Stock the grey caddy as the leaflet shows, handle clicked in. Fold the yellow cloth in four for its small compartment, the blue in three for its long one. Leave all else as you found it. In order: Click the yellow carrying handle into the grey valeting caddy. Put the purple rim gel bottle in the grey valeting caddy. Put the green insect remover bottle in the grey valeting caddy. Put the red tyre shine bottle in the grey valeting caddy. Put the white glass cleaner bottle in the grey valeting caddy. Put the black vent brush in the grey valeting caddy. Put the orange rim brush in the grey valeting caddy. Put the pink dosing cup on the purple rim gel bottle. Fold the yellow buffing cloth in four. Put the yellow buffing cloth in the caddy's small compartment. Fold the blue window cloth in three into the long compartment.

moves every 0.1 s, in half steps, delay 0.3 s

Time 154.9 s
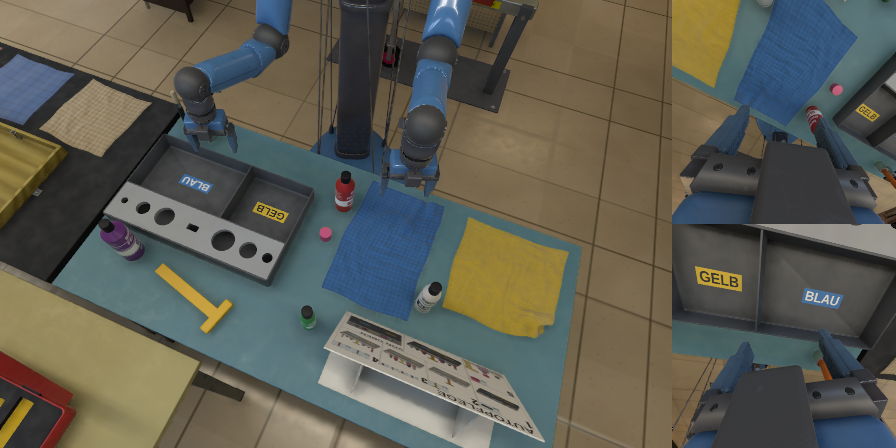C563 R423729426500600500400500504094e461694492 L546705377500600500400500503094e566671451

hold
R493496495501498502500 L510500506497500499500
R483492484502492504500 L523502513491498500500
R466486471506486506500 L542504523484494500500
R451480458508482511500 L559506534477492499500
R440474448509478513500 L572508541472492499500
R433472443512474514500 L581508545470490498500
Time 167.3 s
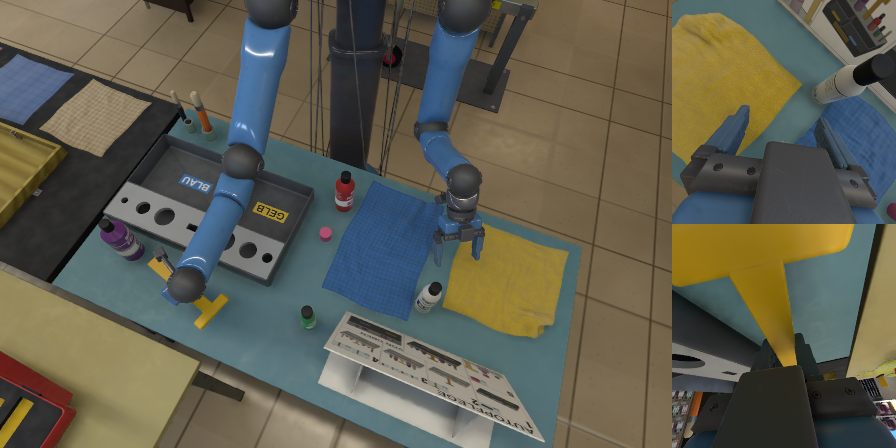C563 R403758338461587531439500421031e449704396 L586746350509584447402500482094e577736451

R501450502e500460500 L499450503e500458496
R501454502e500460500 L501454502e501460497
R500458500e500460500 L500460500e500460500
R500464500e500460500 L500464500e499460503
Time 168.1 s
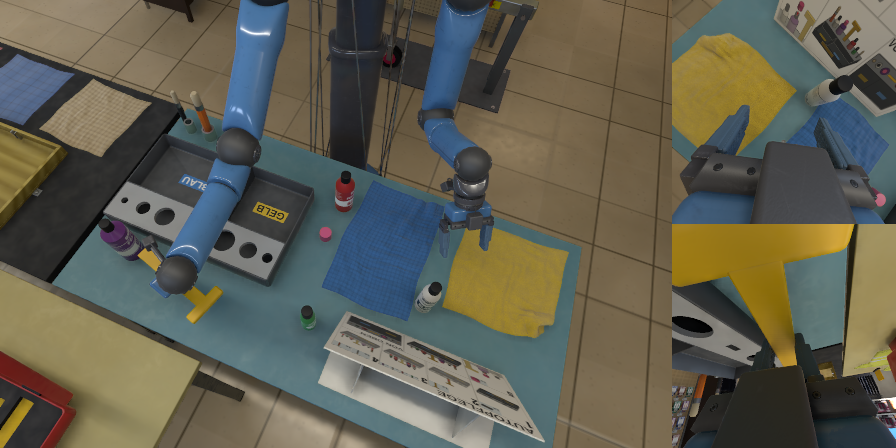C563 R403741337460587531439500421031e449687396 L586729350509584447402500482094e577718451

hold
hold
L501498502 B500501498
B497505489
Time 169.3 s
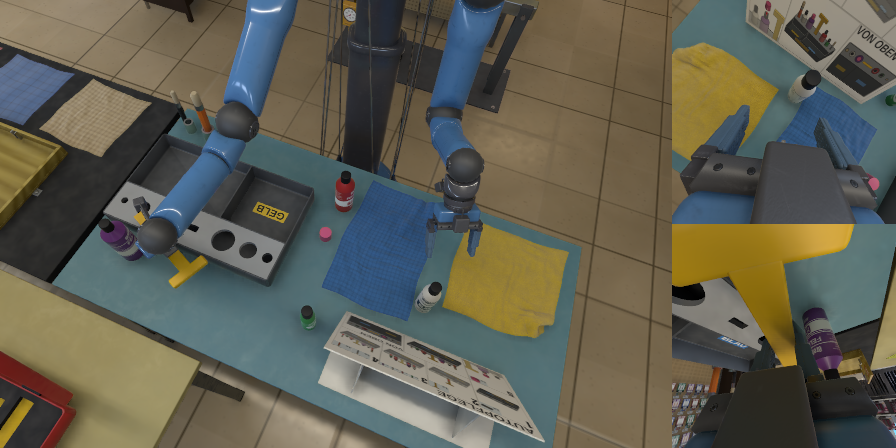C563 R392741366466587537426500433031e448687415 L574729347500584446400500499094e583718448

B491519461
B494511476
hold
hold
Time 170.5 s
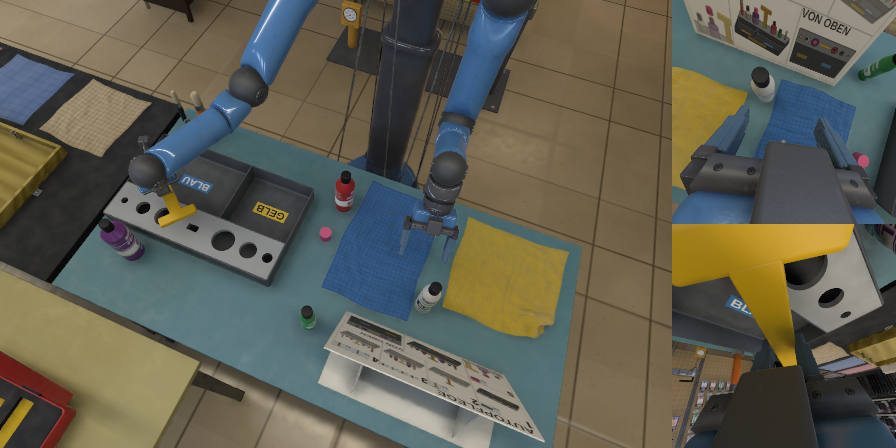C563 R386741405476587544413500451031e451687441 L559729346488584448402500521094e591718442

R512494495487506499500 L525508495490500502500
R521488491480510499500 L541514493482500503500
R526484488473512498500 L549520484478500504500
R529484488470512498500 L534524458483500504500
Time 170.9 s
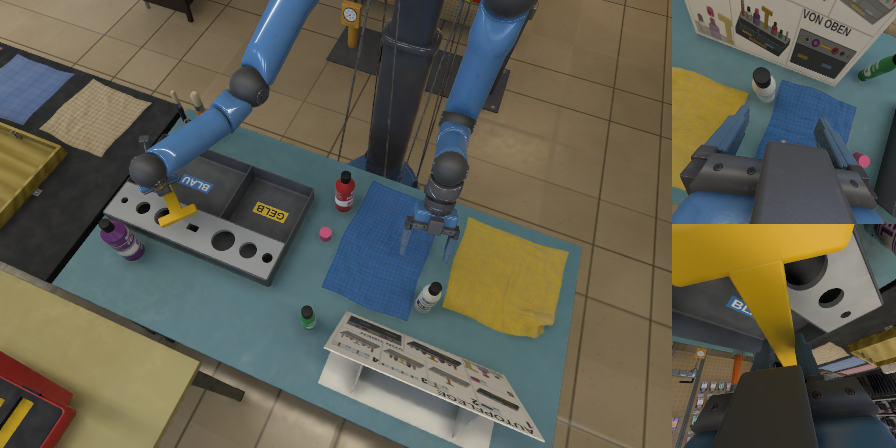C563 R387740405476588541412498452031e453689443 L561730345488583446402499521094e592719445

R529484485470514498500 L510528437490500502500
R526486483467514498500 L495522432
R527486481467514498500 L489516440
R527484484469514496500 L490508457
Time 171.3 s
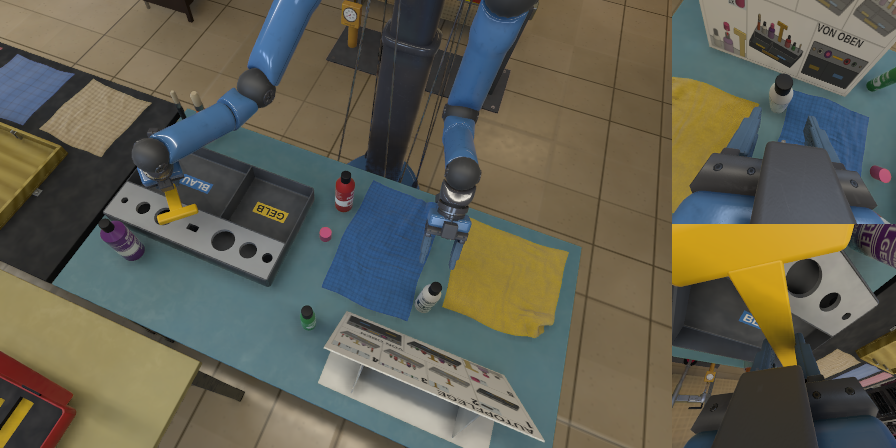C563 R392737402480594526409492460031e455694447 L568734341485576436402499522062e594719450

R529482485469514496500 L494502473498500499460
R530480487467514498500 L498498487498500499460
R529480485467514498500 L500498497500500500460
R527480484467514498500
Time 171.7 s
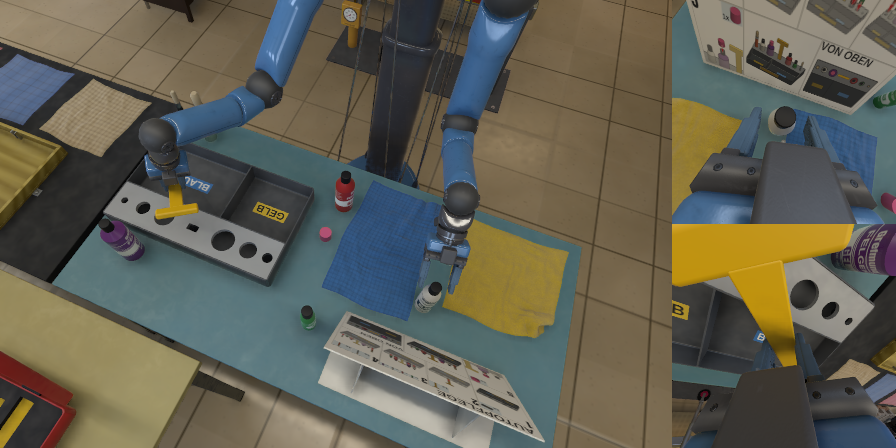C563 R398734398483598504405485473031e459700453 L567738327485575435402500522062e592718440

R527482484467514498500 L500500500500500500460
R527482484467514498500 L500500500500500500464
R527480484469514496500
R526478485469514496500
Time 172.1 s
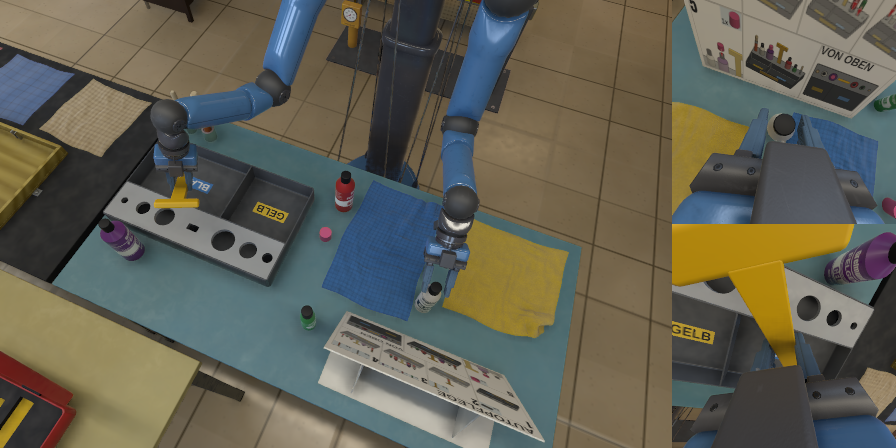C563 R405730394483596479402481490031e465707462 L566738326486575435402500522029e592718439

R526480485467514498500
R527484484467514498500
R527488484469514499500
R526492485469514499500
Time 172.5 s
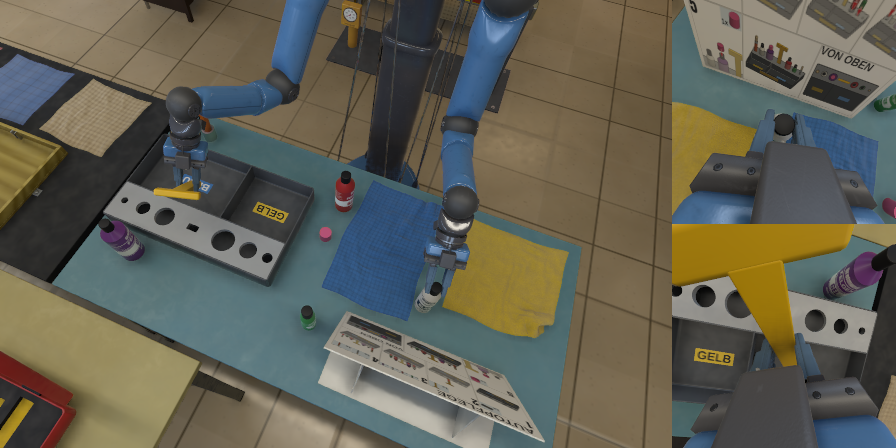C563 R411725391482589458402482506031e471711469 L566738326486574435402500522027e592718439

R526496485467514498500
R527502487467514498500
R526506488467514498500
R523508488469512499500
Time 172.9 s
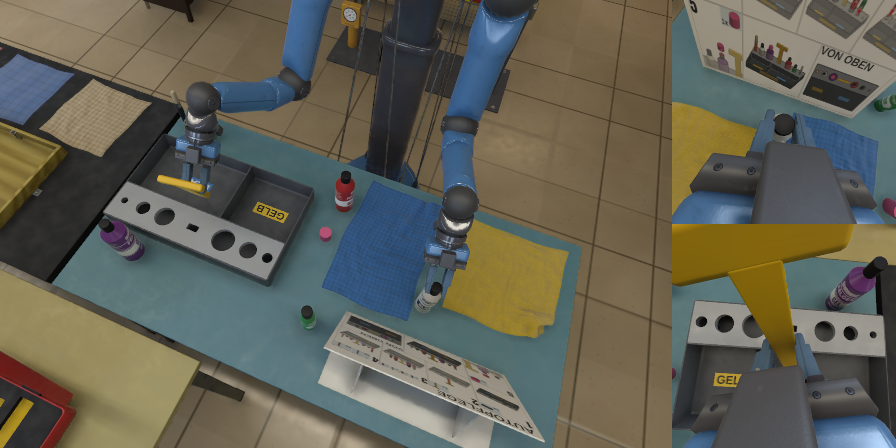C563 R416723388477578442403486519031e477715475 L566738326486574435402500522027e592718439

R522508490472510499500
R518506492477510499500
R514506493483508498500
R511506496487506499500
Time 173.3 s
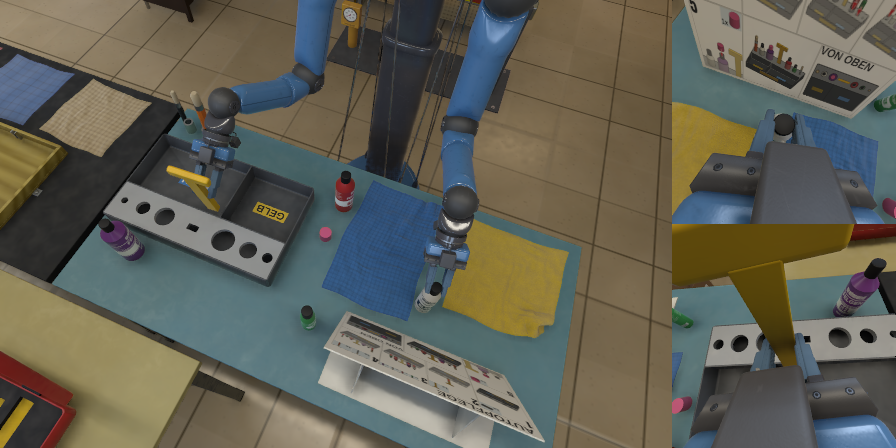C563 R423725385471560426406495533031e488718487 L566738326486574435402500522027e592718439

R506502500492504501500
R503500500
hold
hold
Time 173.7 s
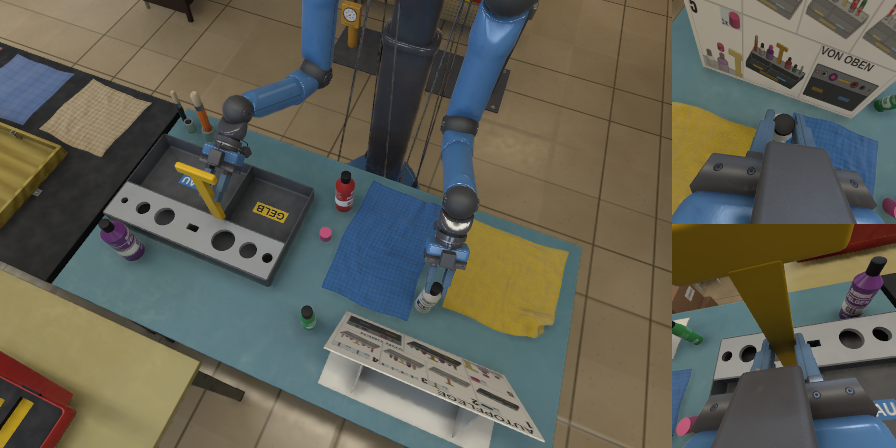C563 R425726383467551421408500538031e492719490 L566738326486574435402500522027e592718439

hold
hold
R483500496
R461500490
R439500484
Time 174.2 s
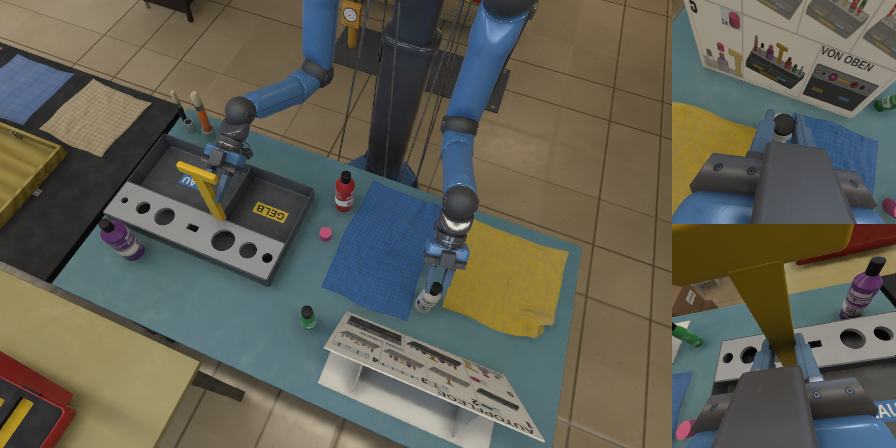C563 R426726383467550420408500539031e492719491 L566738326486574435402500522027e592718439

R426502481
R432510483
R448516489
R473520495
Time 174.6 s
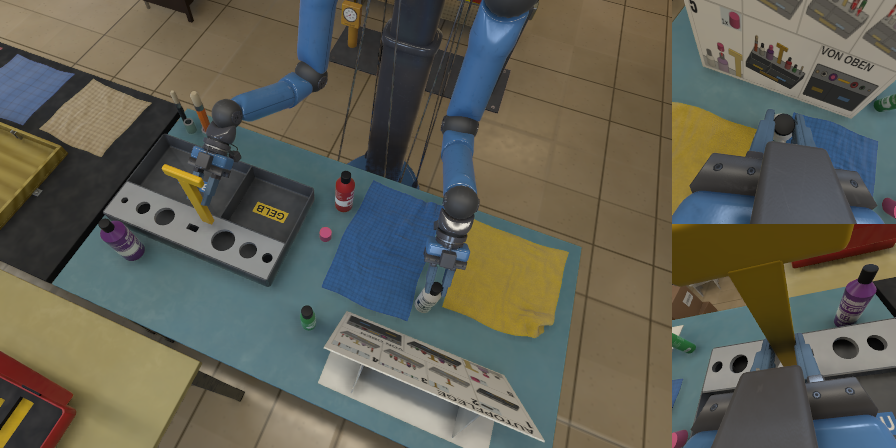C563 R413727380467550420408500538031e485718484 L566738326486574435402500522027e592718439

R493524499
R502528501
R502532501
R502538501
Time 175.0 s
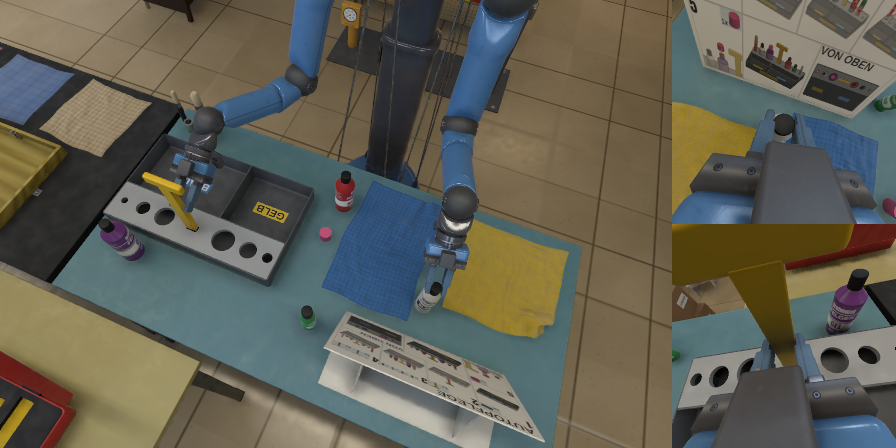C563 R406731378467550420408500539031e481717480 L566738326486575435402501522027e592718439

R502544501
R502546501
R500544500
R500536500
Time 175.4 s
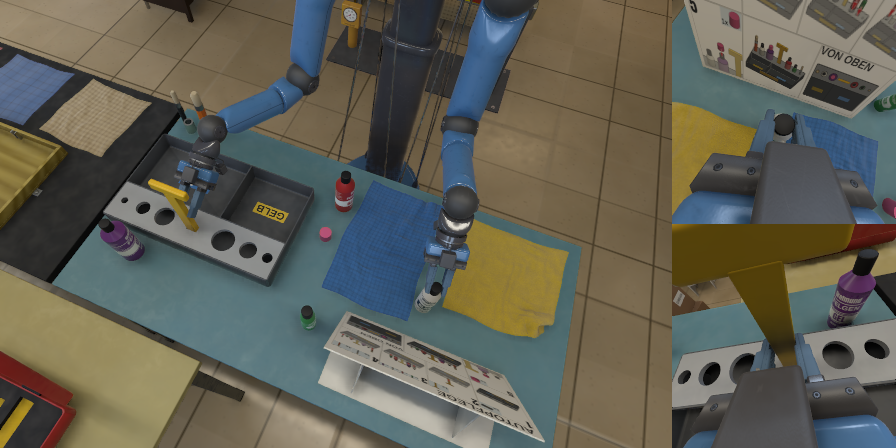C563 R406739378467550420408500539031e482717481 L566738326486574435402500522027e592718439

R502530501
R502538501
R502546501
hold
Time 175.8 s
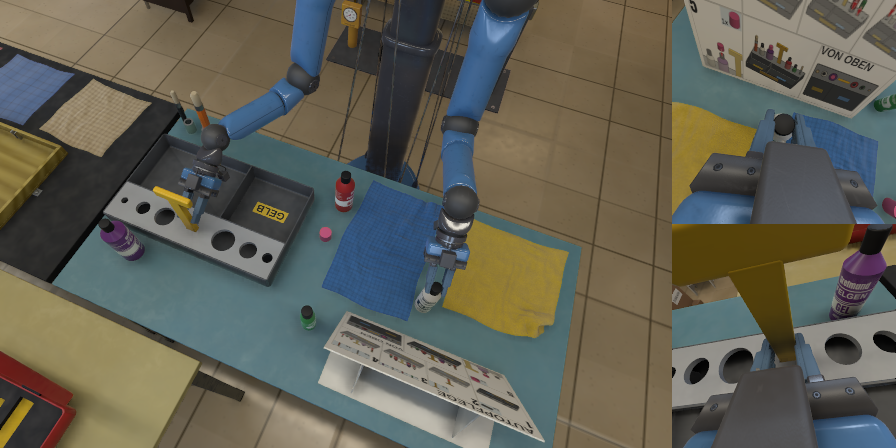C563 R406746378466549420408500539031e482717482 L567738326486574435402500522027e592718439

R502546501
hold
hold
R495506496501500498500 L495502496
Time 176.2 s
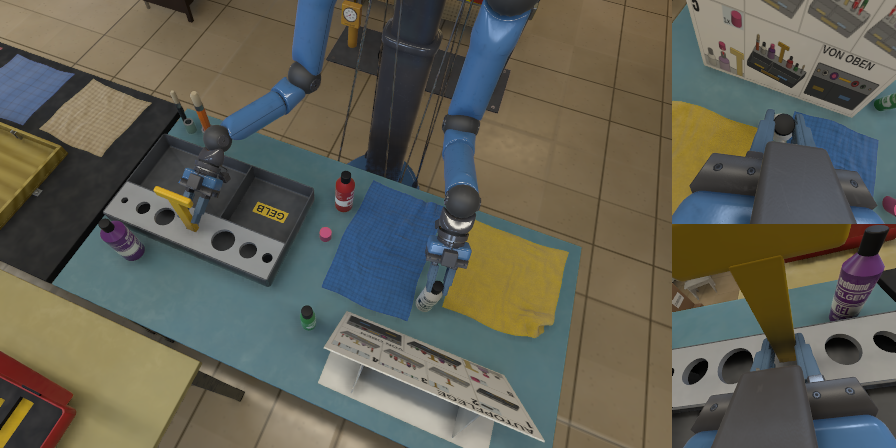C563 R406746378465546418408499539031e482717482 L567738326485574435402500522027e592718439

hold
hold
hold
hold
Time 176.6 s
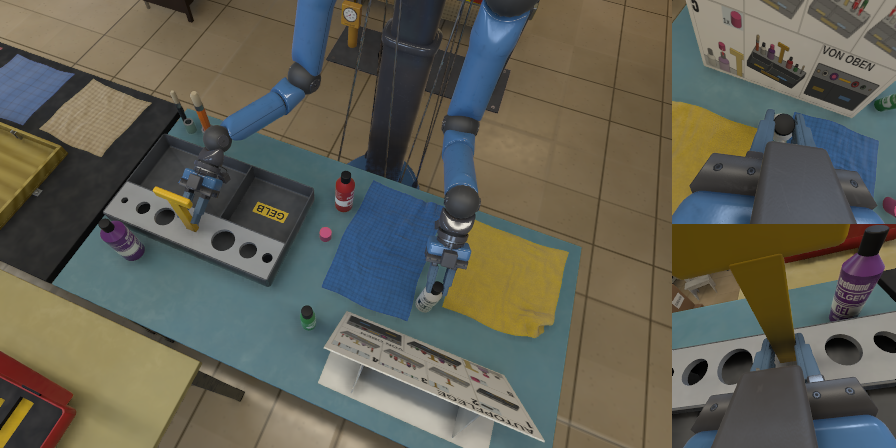C563 R406746378465546418408500539031e482717482 L567738326486575435402500522027e592718439

R494500498
R494496498
hold
hold
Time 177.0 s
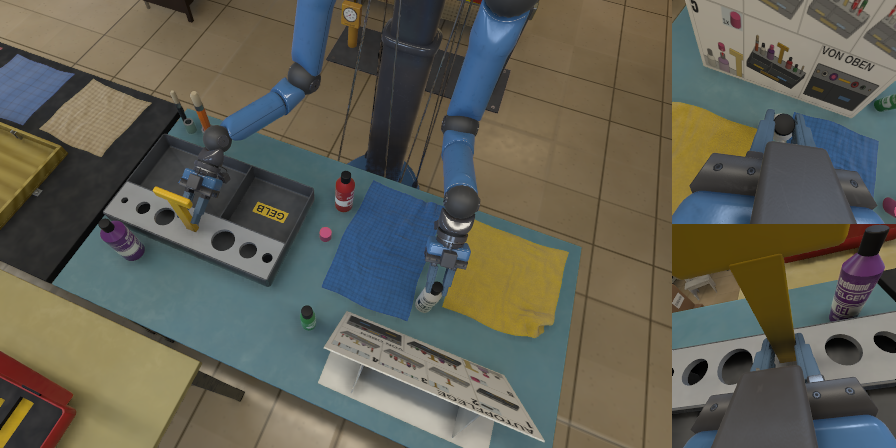C563 R406746378465546418408500539031e482717482 L567738326486574435402500522027e592718439

R495496496500500500513
hold
hold
hold
hold
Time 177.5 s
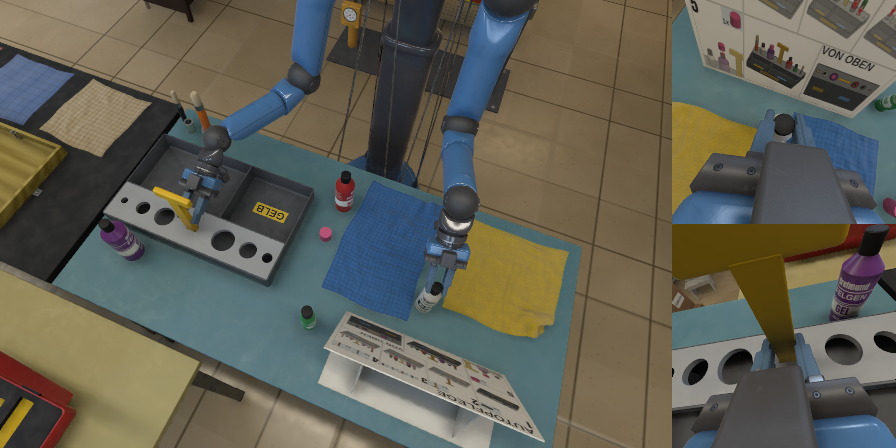C563 R406746378465546418408500539031e482717482 L567738326486575435402500522027e592718439

L498502499
R502498504
R508492518
R509486535
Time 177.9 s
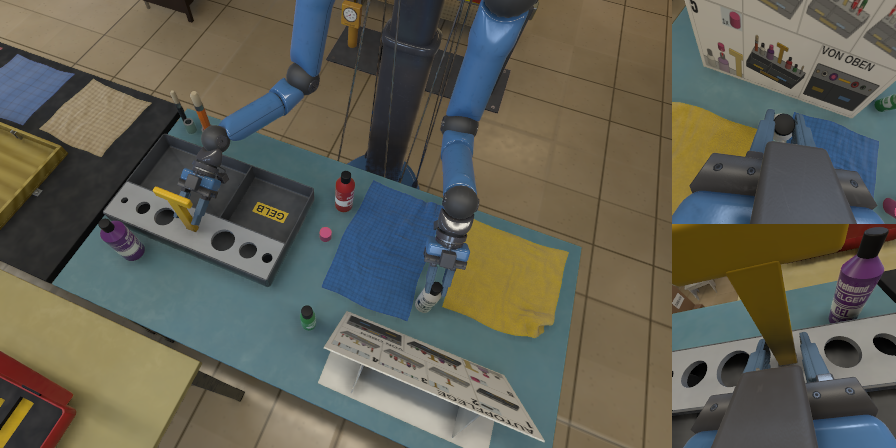C563 R405746377465546418408500539044e482717482 L567738326486575435402501522027e592718439

R497476556504504495500
R479466567509508492500
R447462557514512491500
R417462537518512489500
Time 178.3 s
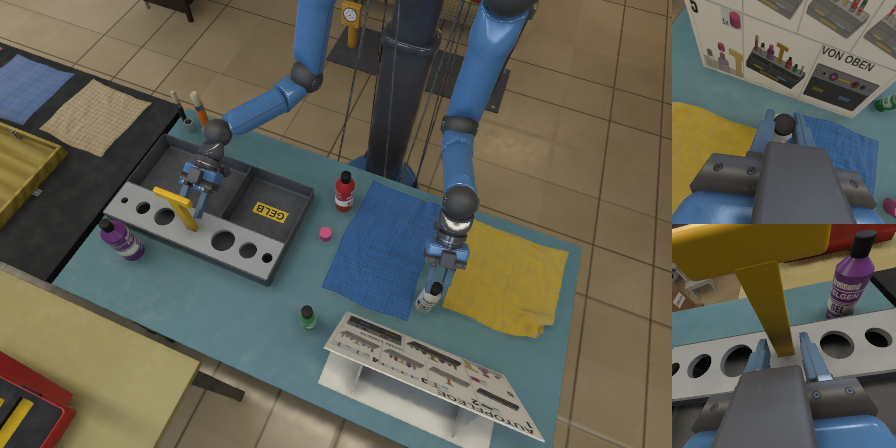C563 R406742385465548419408501540044e485718486 L567738326486575435402501522027e592718439

R403464508520506489500
R405468484522502490500
R414472468521502491500
R425476458519502493500
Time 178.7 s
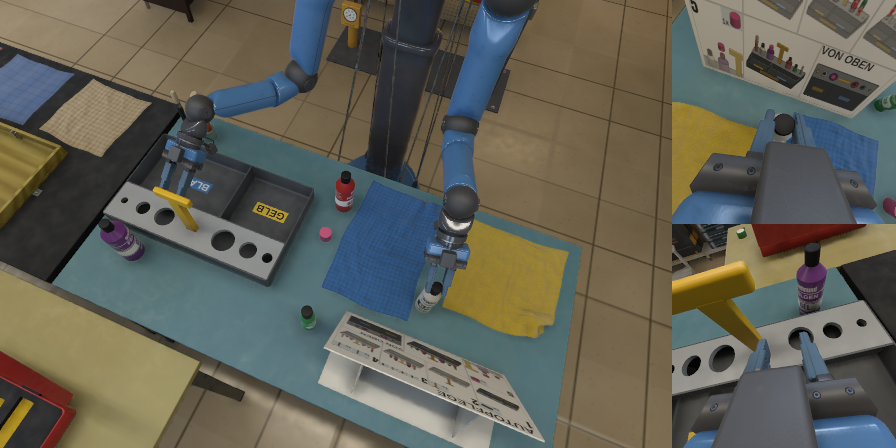C563 R390734394464560428411502546044e475715481 L567738326486574435402500522027e592718439

R443484456515504495500
R459490462512506495518
R474494472508506497500
R485496481506504500500
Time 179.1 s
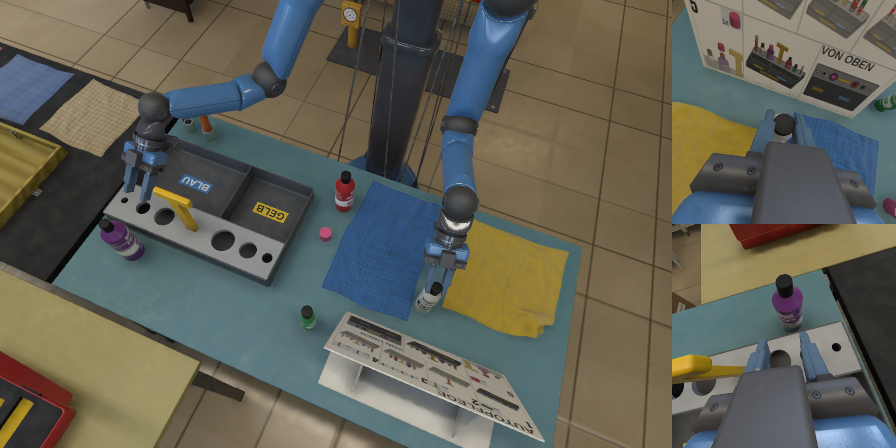C563 R374729386467570437412501548044e459708470 L566738326486575435402501522027e592718439

R492498491
hold
hold
hold
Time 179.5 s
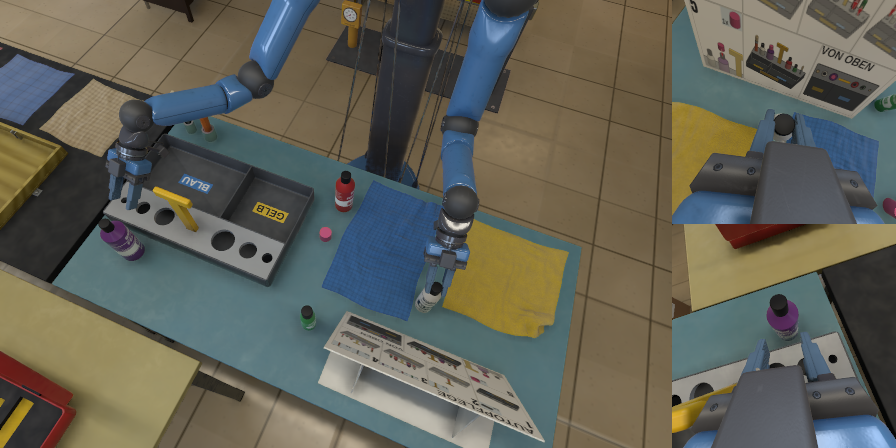C563 R369728381466575443414500551061e451700462 L566738326486575435402501522027e592718439

hold
hold
hold
R500502500
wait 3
R494504489
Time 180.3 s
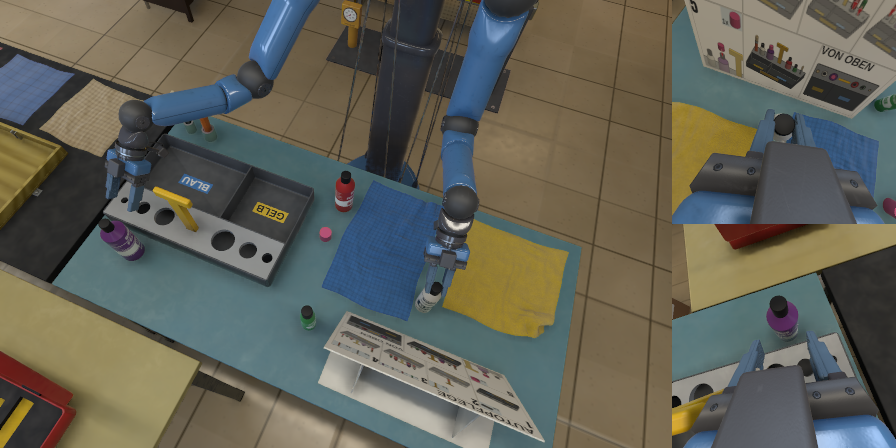C563 R369729381466575443414500551062e451700462 L567738326486574435402501522027e592718439

R487508475
R479510460
R471514451
R471514451
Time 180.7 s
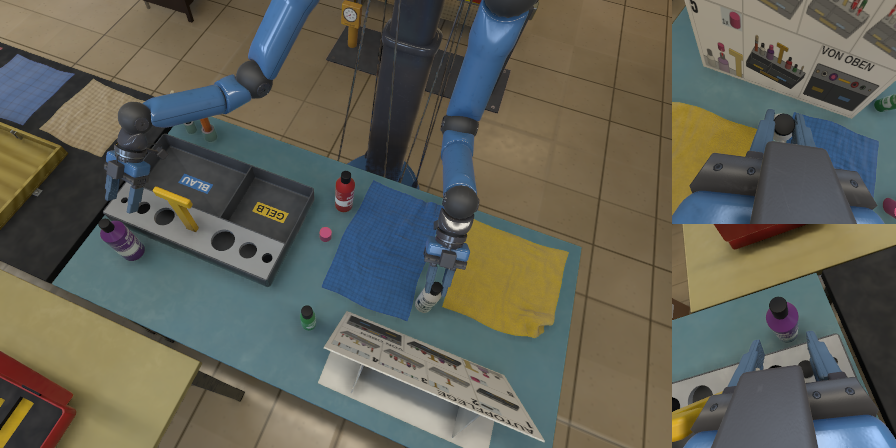C563 R368729378466575443414500551062e450699460 L567738326486574435402501522027e592718439

R474510454
R479506463
R487504475
R495502488
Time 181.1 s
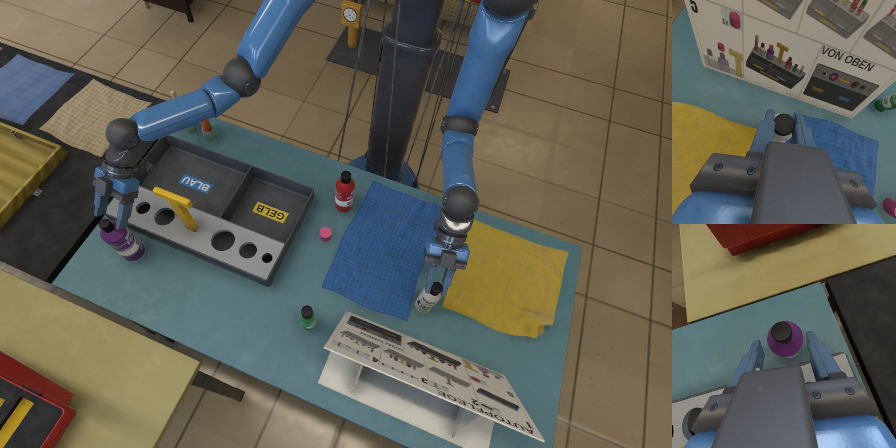C563 R362732369466575443414500551062e445691454 L566738326486575435402501522027e592718439

R498500496
hold
R500498500500500500460
R500498500500500500460
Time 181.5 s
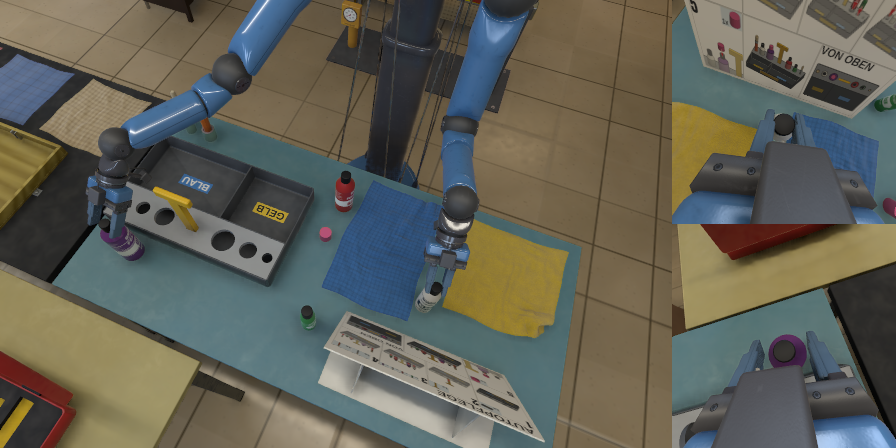C563 R359733364466575443414500551062e441684449 L566738326486575435402501522027e592718439

R500500500500500500460
hold
hold
R500500500500500500460
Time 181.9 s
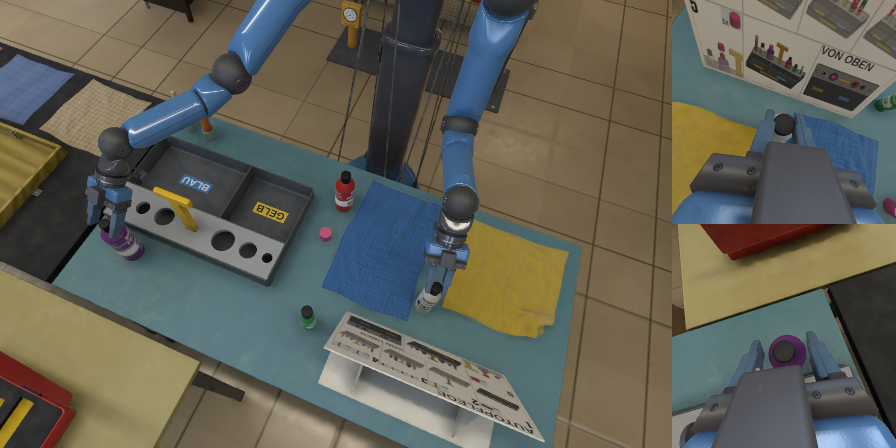C563 R359733364466575443414500551062e441684449 L566738326486574435402501522027e592718439

R501500498500500500462
hold
hold
hold
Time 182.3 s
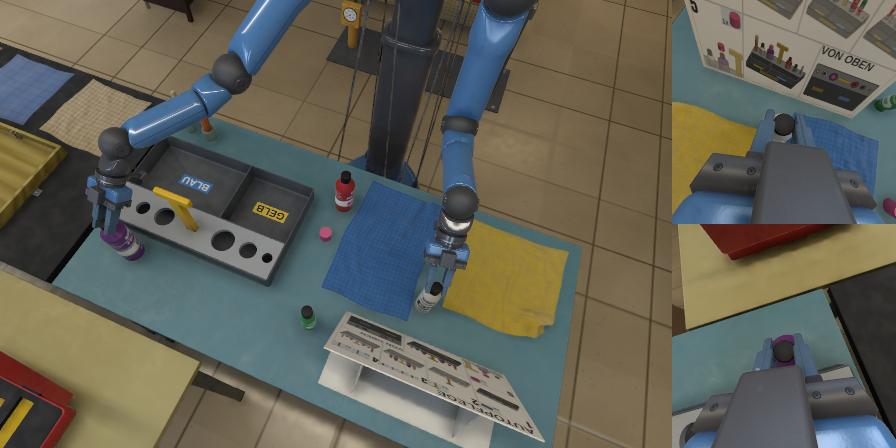C563 R359733364466575443414500551028e441684449 L567738326486574435402501522027e592718439

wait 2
R501480498
R508460497500496500500
R534440485499488502500
R565434477499482504500
R580432472498478506500
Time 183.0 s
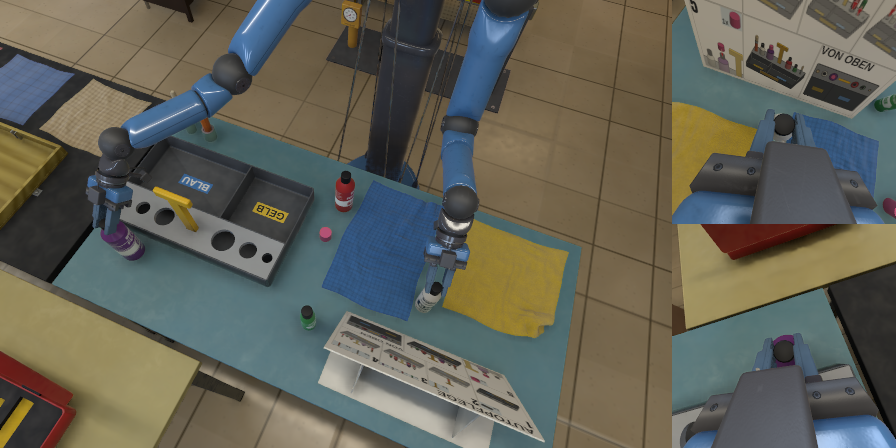C563 R360732364466575443414500551027e441685449 L566738326486575435402501522027e592718439

R587432470499474507500
R592438471500476506500
R595446474500478503500
R599456480502484501500
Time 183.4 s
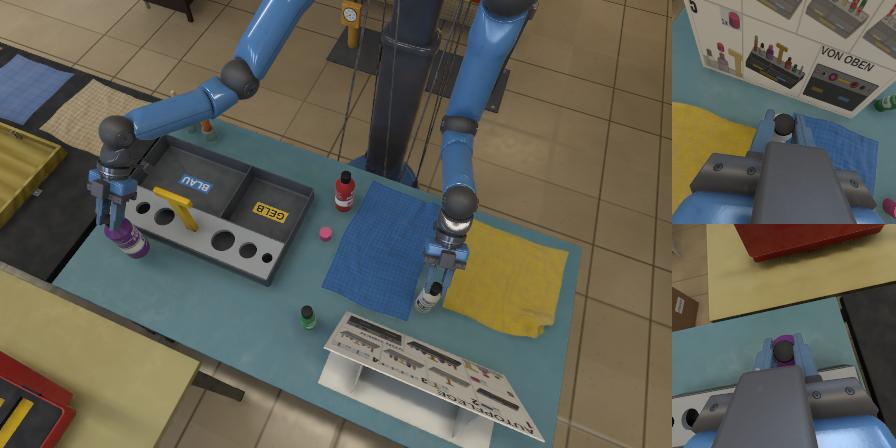C563 R374717359473574439407498538027e448690449 L566738326486574435402500522027e592718439

R604466487503490500500
R607480495504498498500
R608492504505506497500
R607504511507510495500
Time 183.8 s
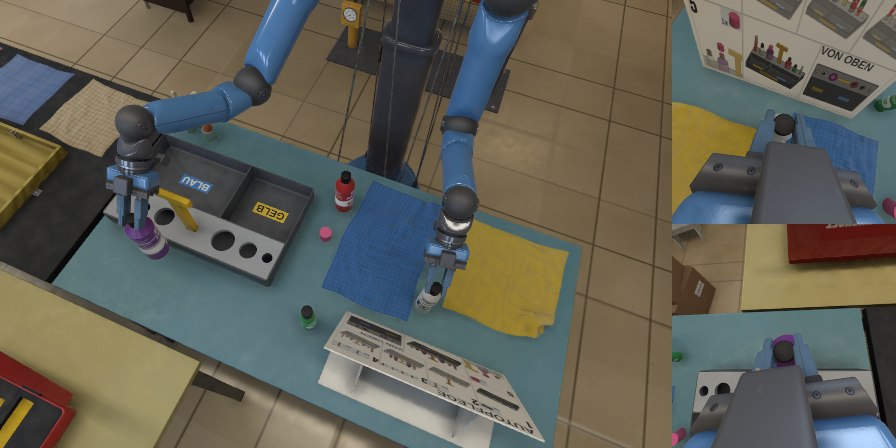C563 R395707355481575437403495524027e456695447 L566738326486574435402501522027e592718439

R606512515508514494500
R605514517508516494500
R605514517508518494500
R599514517508518494500
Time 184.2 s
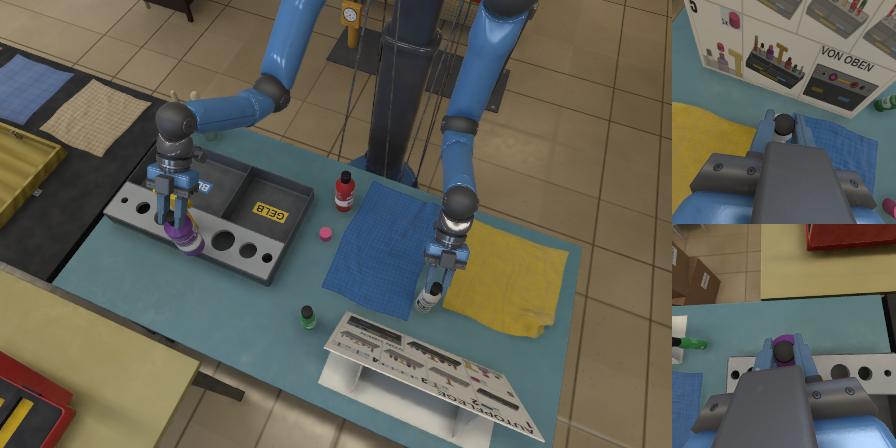C563 R415706356480578441404497528027e465700448 L566738326486574435402500522027e592718439

R592514516508516494500
R578512515507512495500
R562508511505510497500
R542504507504506495500
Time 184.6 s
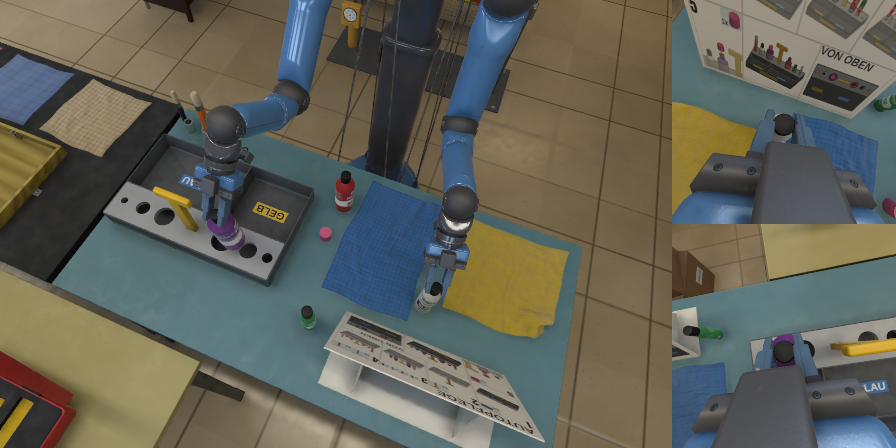C563 R440711360477584451409499541027e479706451 L566738326486574435402500522027e592718439

R526502504503504497500
R513500503
hold
hold
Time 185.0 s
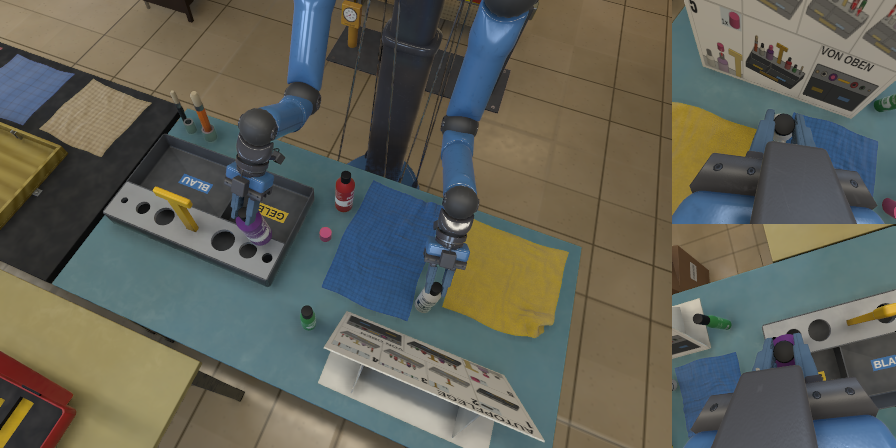C563 R452713362476586455412500547027e483707452 L566738326486574435402500522027e592718439

hold
hold
R485496502497500500500
R465496507495500503500
R443498511489500506500
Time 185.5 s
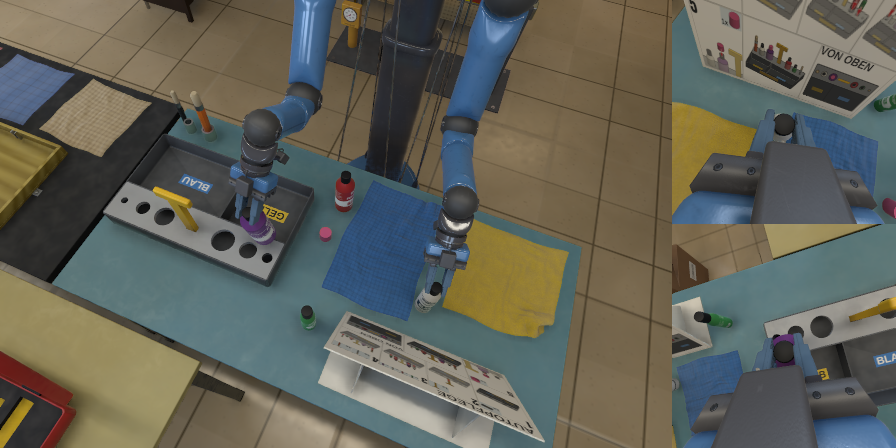C563 R453713362476586456412500548027e484707452 L566738326486574435402500522027e592718439

R429496515485500508500
R422496517485500508500
R423498515486500509500
R443508511489500506500
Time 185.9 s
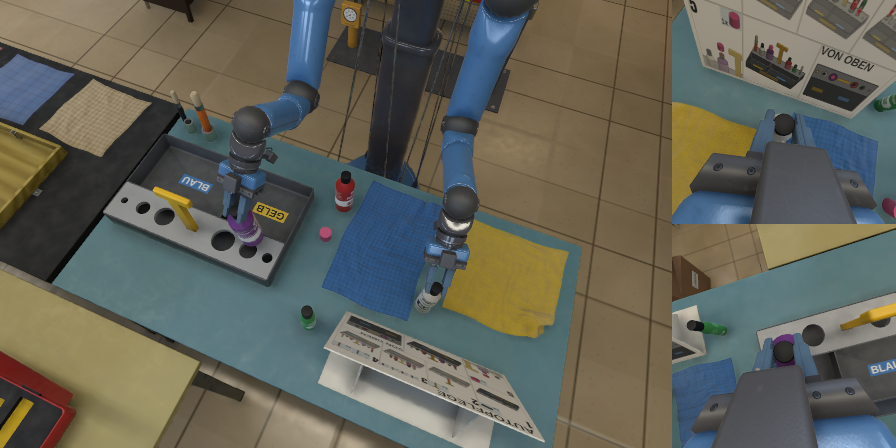C563 R443713364473582450412500548027e482709455 L566738326486574435402500522027e592718439

R464518508493500505500
R483524504
R497526503
R503530503
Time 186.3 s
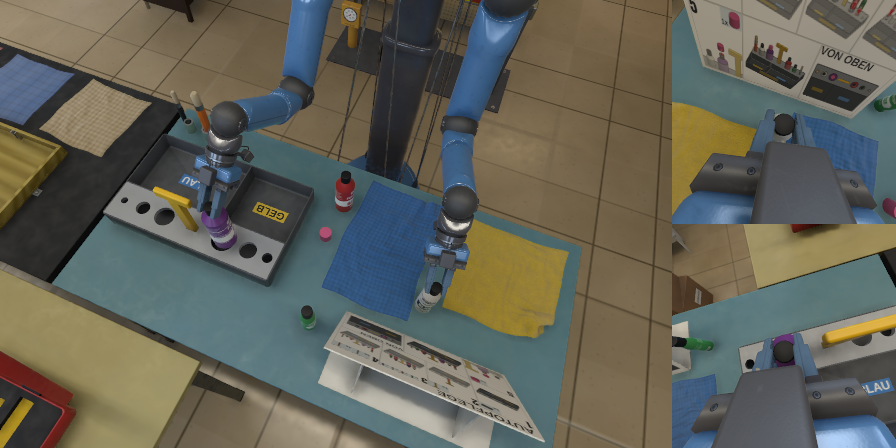C563 R428716367469575442412500547027e478711462 L566738326486574435402501522027e592718439

R502532501
R502536501
R502540501
R503538500
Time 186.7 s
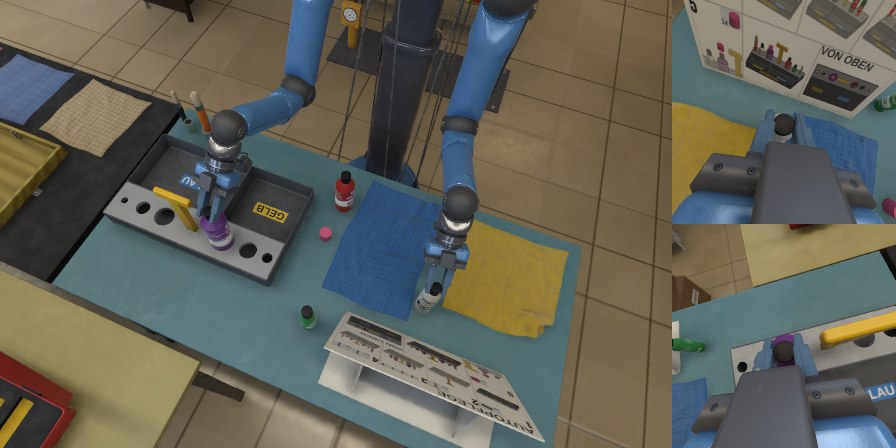C563 R427722367468575442412500547027e479712464 L566738326486574435402500522027e592718439

R503530500
R502516501
hold
hold
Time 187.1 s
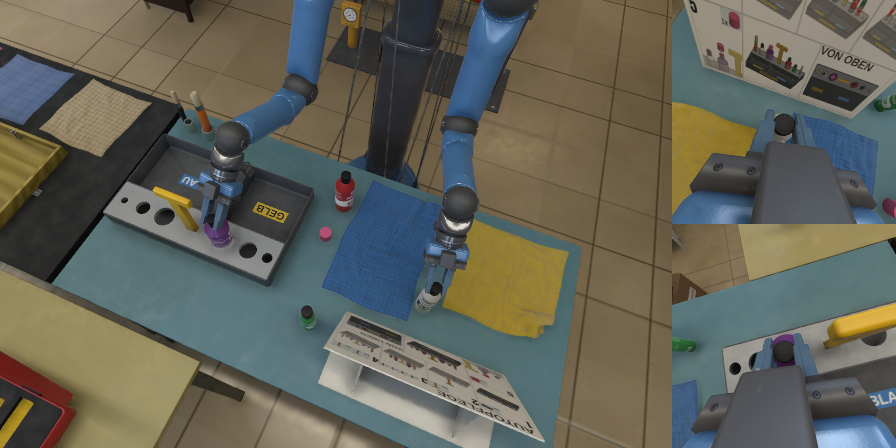C563 R427732367468575442412500547028e481714468 L566738326486574435402500522027e592718439

hold
R502506501501500498513
hold
hold
L500502500
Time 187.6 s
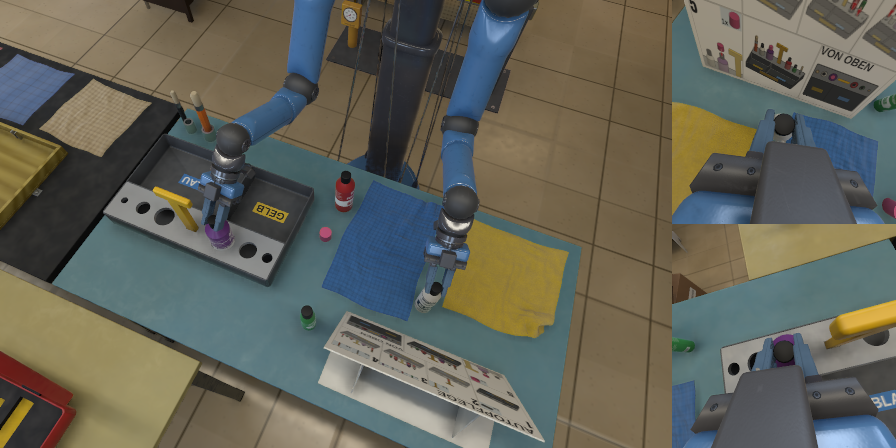C563 R427732367468574441412500547027e481714468 L566738326486574435402500522027e592718439

hold
hold
R502496501
R505486510
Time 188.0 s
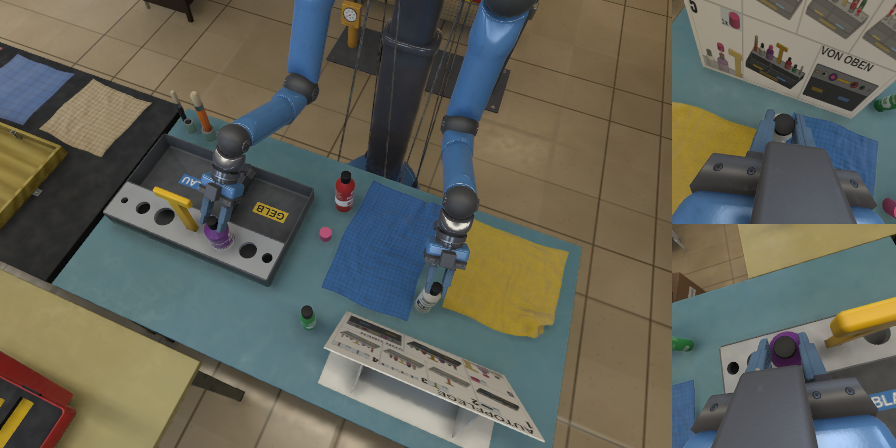C563 R427733367469575442412500547040e481714468 L566738326486574435402500522027e592718439

R514474520
R535466533500498500500
R558466537500496500500
R578484523500492500500
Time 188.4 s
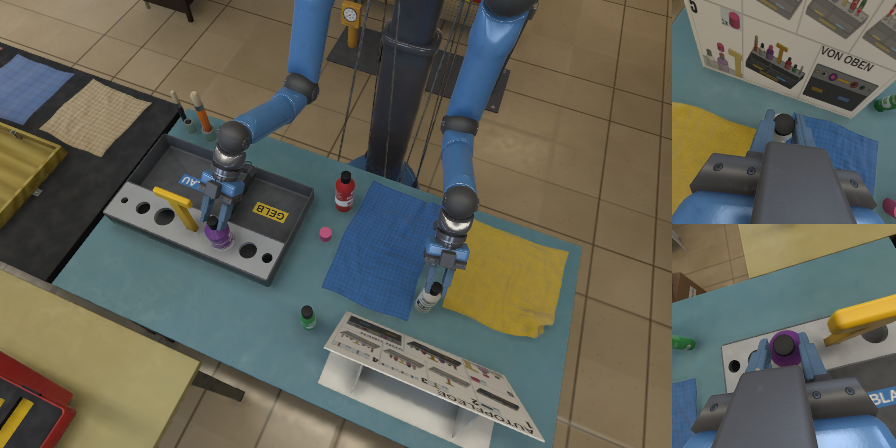C563 R429730369469575442412500547040e482714469 L566738326486574435402500522027e592718439

R594504505500488500500
R597516486500484500500
R594520468500482500521
R583522448500482500500
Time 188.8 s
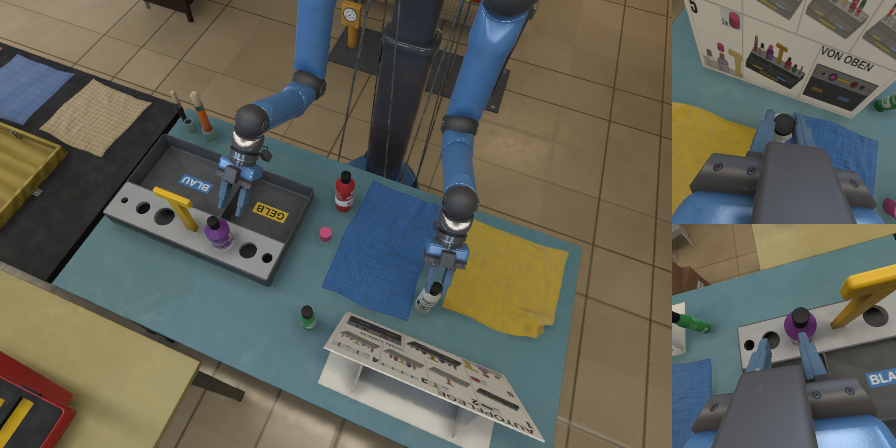C563 R445726374472575440409500542040e488717477 L566738326486574435402500522027e592718439

R573522431500482500500
R566522425500482500500
R561522421500482500500
R563520419498482499500
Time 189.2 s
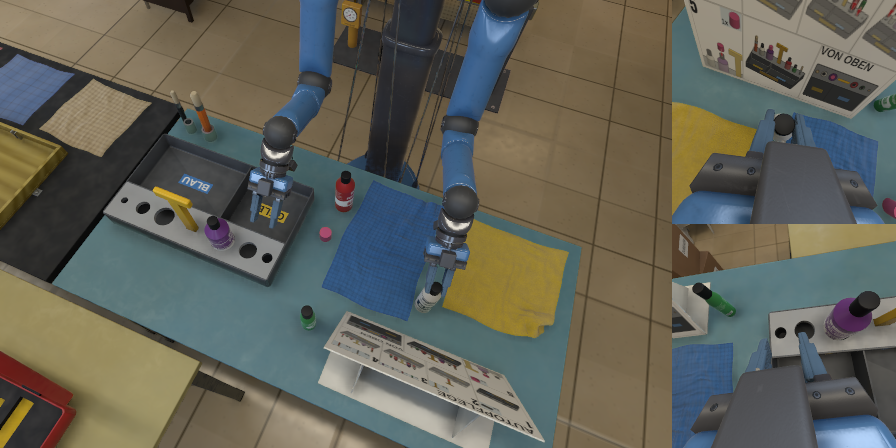C563 R464731364480575437404499530047e491716474 L566738326486574435402500522027e592718439

R561520421500482497500
R556518427501482498500
R549516434500484500500
R542514446498488499500
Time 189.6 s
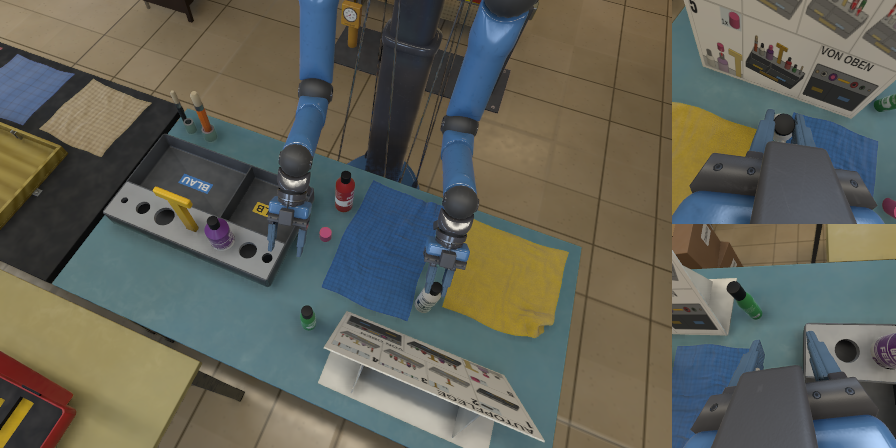C563 R476735348488575435402500518061e492714465 L566738326486574435402500522027e592718439

R532510457498490499500
R522506469500492500500
R513504482
R507502492500498500500
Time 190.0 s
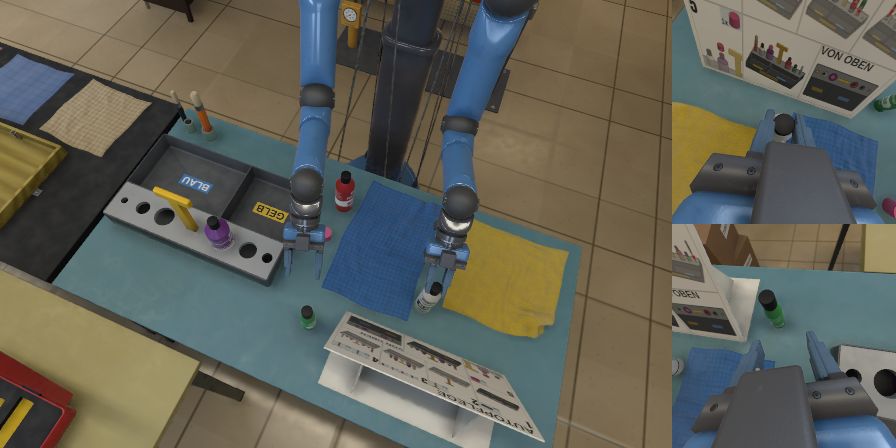C563 R487739334496575434400500506061e493708451 L566738326486574435402500522027e592718439

hold
hold
hold
hold
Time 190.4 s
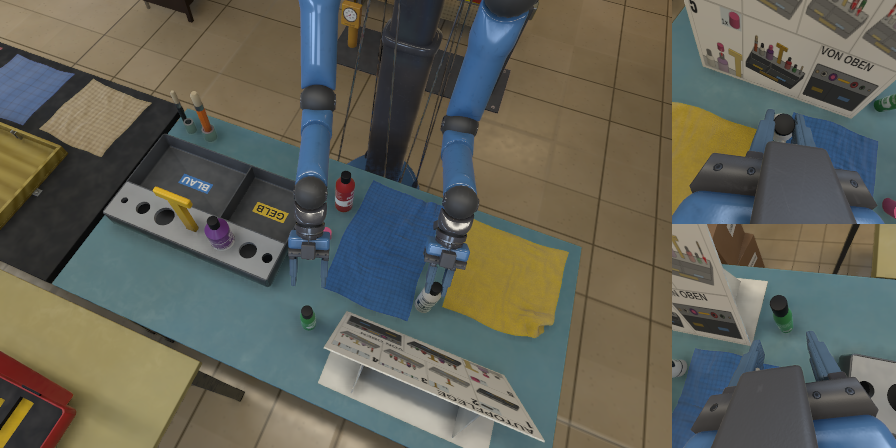C563 R489740331497575434400500504061e494707449 L566738326486574435402500522027e592718439

R498504487
R498508472
R498514456
R499518443
R499516441
R498510448
